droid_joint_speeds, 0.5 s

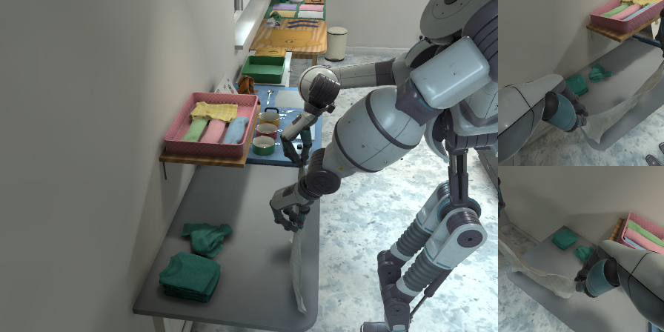R joints 81 31 -69 133 55 -96 85, 475 71 1104, -22 16 -96, 96 19 -19, 0, tips 20 50 154, 29 64 155, 6 59 153. L joints 1 138 -20 130 137 -10 -2, 471 385 1105, -22 -16 -96, -96 18 19, 0, tips 21 -49 153, 31 -62 155, 6 -60 154. Torso joints 537. Base. Camera 456 1285 1892, 13 -82 -56, -99 -15 -1

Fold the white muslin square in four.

[-0.07, 0.04, -0.09, -0.03, -0.25, 0.11, -0.07, 1.00, 0.000, 0.000, 0.000, 0.000, 0.000, 0.000, 0.000, 0.000, 0.000, -0.19, -0.01, 0.03, -0.03, -0.07, 0.28, 0.01, 1.00, 0.000, 0.000, 0.000, 0.000, 0.000, 0.000, 0.000, 0.000, 0.000, 0.000, 0.000, 0.000, 0.000]
